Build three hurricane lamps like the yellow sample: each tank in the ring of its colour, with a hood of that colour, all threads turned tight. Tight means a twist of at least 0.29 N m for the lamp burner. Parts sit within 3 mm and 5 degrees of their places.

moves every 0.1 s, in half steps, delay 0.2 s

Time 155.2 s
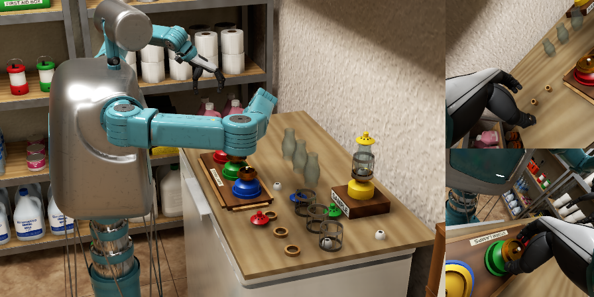C525 R503708681500600500421500562060t515509625i521584626m504584625e507655600 L479682757500600500402500481068t515495625i521412626m504412625e397640798

R502502500498440498500t500504500i500495500m500495500
R500506500t500504500i500495500m500495500
R500514498t500499500i500495500m500495500e499498504
R500520500500510498500i500495500m500495500e500500492
R502520500500546498500i500494500e504506456
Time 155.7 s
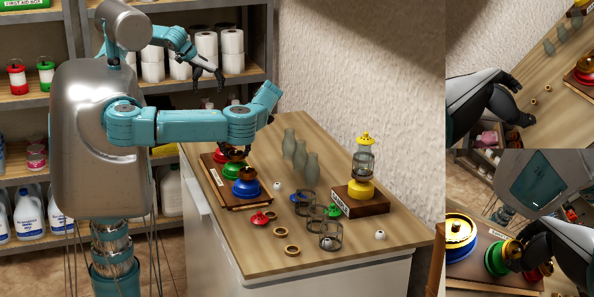C525 R503708681499600500400499503047t515514625i521576626m504576625e506656618 L479682757500600500402500481068t515495625i521412626m504412625e397640798

R504520499497584496500i500494500m500496501e505508422
R506520499497602496500i500494500e501502404
R508520498498606498500i500493500m500496501e495496405
R507520496498606498500e490486410
R507520496498604498500i500497499e487474425
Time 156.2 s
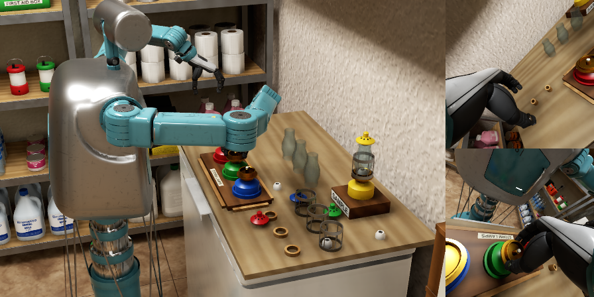C525 R502708682499600501418499557047t515511625i521572626m504574625e507655600 L479682757500600500402500481068t515495625i521412626m504412625e397641798

R507520495498594498500e489460445
R507520493496584499500m500496500e491448467
R505520493496578501500e494464479
R502520491496576501500i499499500e496492489
R500520492496576501500e500512498
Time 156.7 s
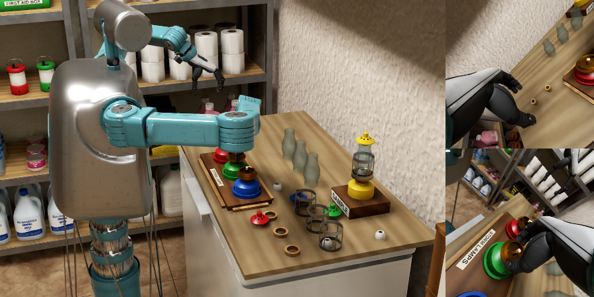C525 R503708683500600501481499598047t516511625i522572626m504574625e505647589 L479682757500600500402500481068t515495625i521412626m504412625e397641798

R500520492496582503500m500501501e504520509
R501520494496592503500t501515499i500490498m500496500e510524531
R501520494496600503500t502527495i499482495m500492498e513526556
R501520496496604503500t503535492i499477493m500489498e515524576
R499520496498606502500e513522593
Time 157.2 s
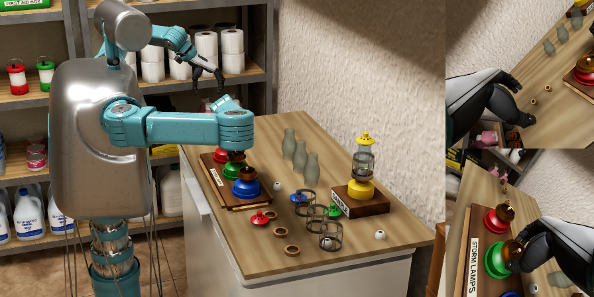C525 R504709682501600501550498586047t515512625i521572626m504575624e505647589 L479682757500600500402500481068t515495625i521412626m504412625e398641798

R499518496498606502500t503534492i499475493m500489498e508524600
R499518496497604505500e500516604
R497520496497604505500t503534491e493482606
R495518497498582502500e490466582
R495518497498544502500e493480544
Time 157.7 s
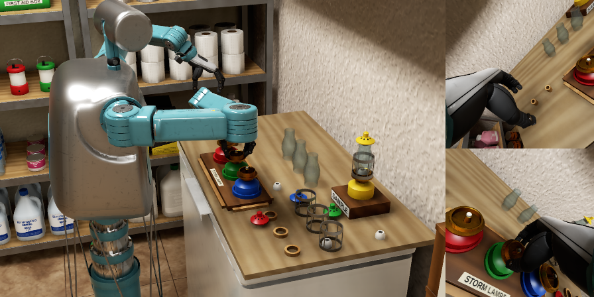C525 R505709682501600501599499511044t515514624i521572626m504573624e507651611 L479682757500600500402500481068t515495625i521412626m504412625e398641798

hold
hold
R496518499
R496516499t502526495i499481495m500491498
R496506499t501509499i500493499m500497500
R496496499t500499500i500501500m500501500
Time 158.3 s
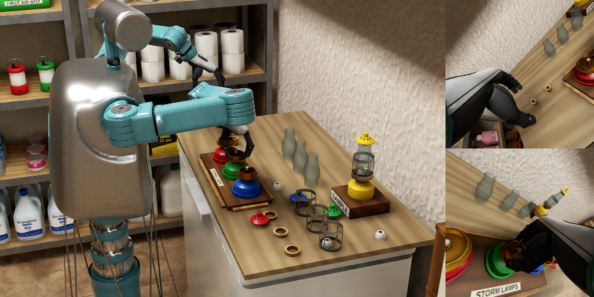C525 R505709682502600500596498473043t515515624i521573626m504573624e505645623 L479682757500600500402500481068t515495625i521412626m504412625e397641798

R498494498t500499500
R500494500502494502500t500498500i500502500m500502500
R500496502502458500500t500498500i500503500m500502500
R500498502500420500500t500496500i500507500m500506500e506482436
R498500498500400500500t500494499i500510499m500509500
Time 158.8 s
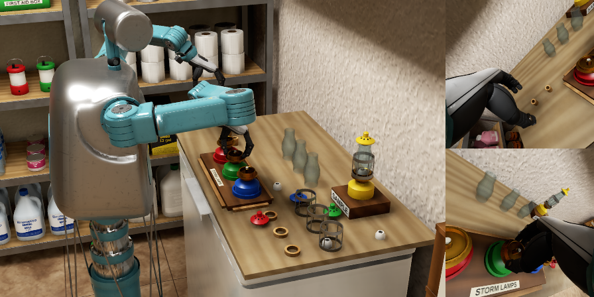C525 R504708682500600500598500478048t515512624i521575626m504575625e506644619 L479682757500600500402500481068t515495625i521412626m504412625e397641798

R498500498500396500500t500496500m500507500e499484402
R498500500500396502500t500499500
R498500500500396502500t500502500i500501500
R498502498502398500500e486492421
R498502498502400500500e486474448
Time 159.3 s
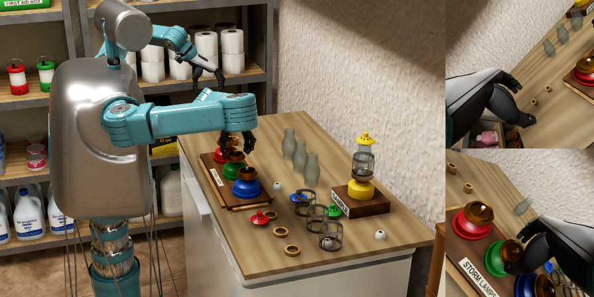C525 R504708682500600499578501562062t515507624i521585625m504584625e505641596 L479682757500600500402500481068t515495625i521412626m504412625e397640798

R498500498500412502500
R502498500500424502500
R502498500502432502500
R502500502502432500500
R500500500502428500500e510568500
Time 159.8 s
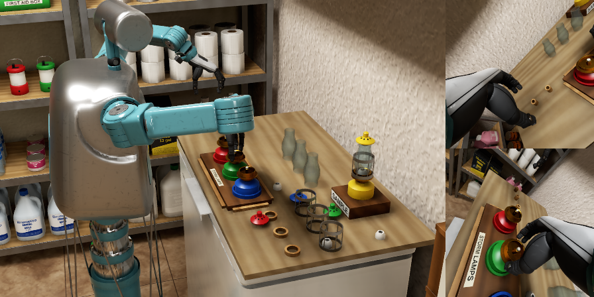C525 R503708681500600499516501599060t515509624i521585625m504584625e503636589 L479682757500600500402500481068t515495625i521412626m504412625e397641798

R500500498500424500500
R499502496498414500500
R500502500500402500500
R498502500500396500500
R500502500500394500500t500504500i500497500m500498500e506516593
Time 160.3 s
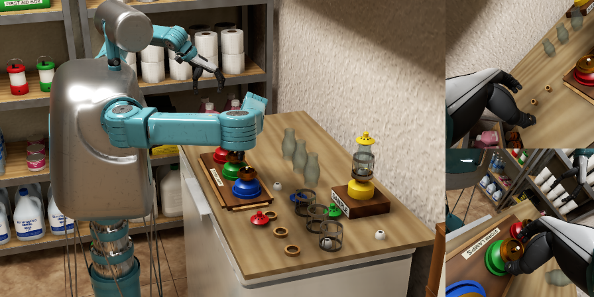C525 R503708681500600500444501583060t515509624i521585625m504584625e506652596 L479682757500600500402500481068t515495625i521412626m504412625e398641798

R500500500500396500500t500506500i500495500m500495500
R502500500500402498500
R502504498498438498500t500505500i500495500m500495500
R502508500498476498500t500504500i500495500m500495500
R502522498t500504500i500495500e500500508
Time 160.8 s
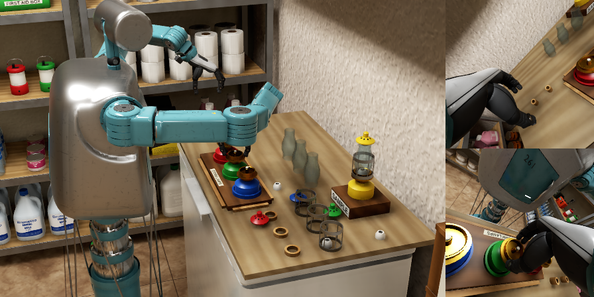C525 R503708681499600501401499514052t515514624i521581625m504580625e507655614 L479682757500600500402500481068t515495625i521412626m504412625e397640798

R500532500498506498500t500499500i499500500m500496500
R502534500497542496500i500501500
R504534499497584496500
R504534499498606498500t499500500m500498502e501506402
R506534499498610498500e495496403
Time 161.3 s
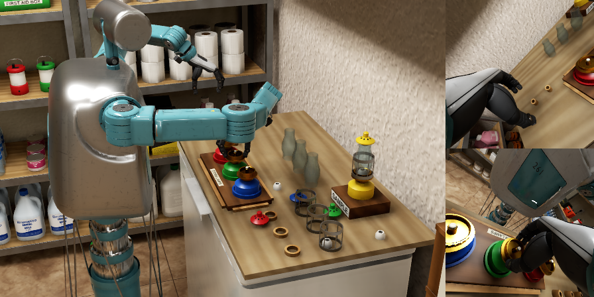C525 R503709681499600501401499514047t516514624i521576625m504575623e507655615 L478682757501600500402501481068t515495625i521412626m504412625e397640798

R504534499498608498500m500498502e490486410
R504532497498606500500m500498502e490472429
R504532497496588501500m500498502e491452457
R504532497496570501500e492428489
R503532495496562501500e491422508
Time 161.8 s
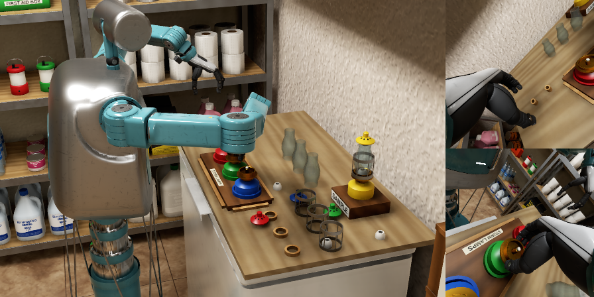C525 R503709682501600501461499592048t516511624i521575625m504573623e505647591 L478682757500600500402500481068t515495625i521412626m504412625e398641798

R503532493498558502500t499502501m500499503e491434518
R500532492499556504500e494472511
R500532492497556505500m500499503e501504504
R500532492497556505500t500502500m500499502e507526503
R500534492496566503500
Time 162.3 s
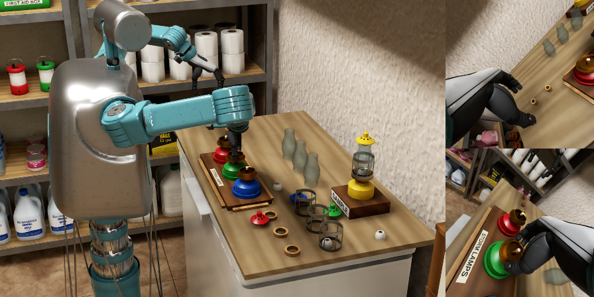C525 R503709683502600501509499600051t515509624i521578625m504570623e503632592 L479682757500600500402500481068t515495625i521412626m504412625e398641798

R498534492498586502500
R498532492501594504500e516548542
R496532493501580504500e513534555
R497532495499566504500e511526553
R495532495499560504500t503507501i500497500m500503502e509526553
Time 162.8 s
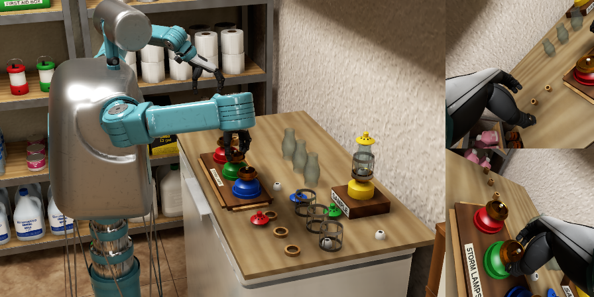C525 R505709682502600501573498568051t513508623i521578625m504570623e505638599 L479682757500600500402500481068t515495625i521412626m504412625e398641798

R495530495499560504500t504520499i499489498m500499501e505526558
R495530495499560504500t506532496i499482496m500495500e504526558
R497530496500560502500t507536493i499481495m500491499e500528561
R497532496500560502500e499528557
R499530496499560504500t511535493i499483496m499490499
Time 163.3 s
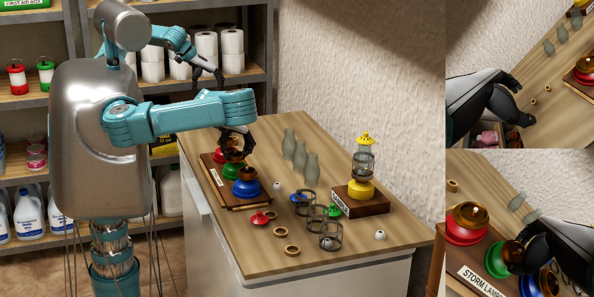C525 R504709682501600500598499522045t507512623i521571624m505572623e506641613 L479682757500600500402500481068t515495625i521412626m504412625e397640798

R499530494499560504500m499489499
R497530495499550504500
R495532495499528504500
hold
hold
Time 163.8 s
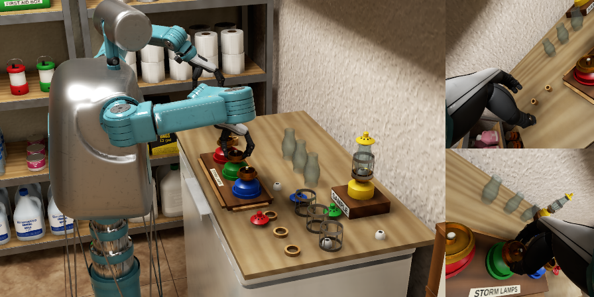C525 R505709682502600500597498476043t505514623i522572625m505572623e505644623 L479682757500600500402500481068t515495625i521412626m504412625e398640798

R499514496
R502498498t509524497i499488498m500492500
R504494499t501508499i500495499m500497499
Rt496499499i500500499m500500499
Rt496498499i500501499m500501499
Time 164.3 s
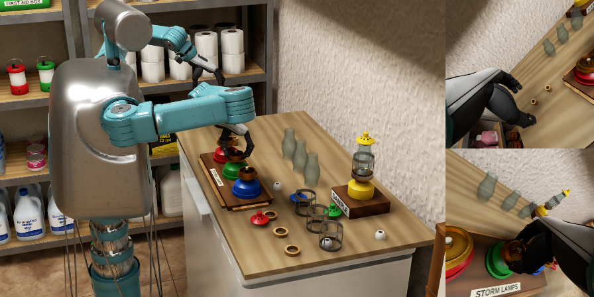C525 R505709682501600499597499475044t508514624i522573625m505572624e505644623 L479682757500600500402500481068t515495625i521412626m504412625e397641798

Rt498498500i500502500m500501500
Rt499498500i500503500m500502500
R500496500t501496500i500507500m500506500
R501474494t505492501i500512501m500513501
R504450481500496500500t508494501i500511501e499460474
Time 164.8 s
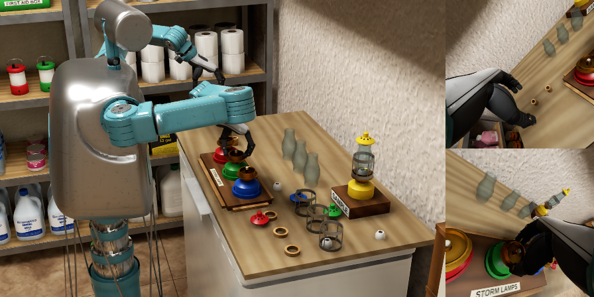C525 R505708682500600500597500474050t505510623i522575625m505575624e505644622 L479682757500600500402500481068t515495625i521412626m504412625e397641798

R511438451500486500500t507497501e497430433
R517440421500476500500t505500501i499503500m500503501e493430393
R519446402500470500500e487456362
R522456396500468500500t502501500e476478348
R522464394500468502500e462502340
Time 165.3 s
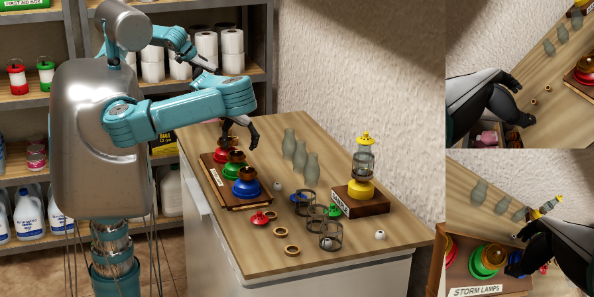C525 R508695670501600500599499486068t513504624i521587626m505588625e504630602 L479682757500600500402500481068t515495625i521412626m504412625e397640798

R522466394498468502500e447518337
R523468391498466500500
R523470391500466500500
R522472396500468500500
R520478404498472500500
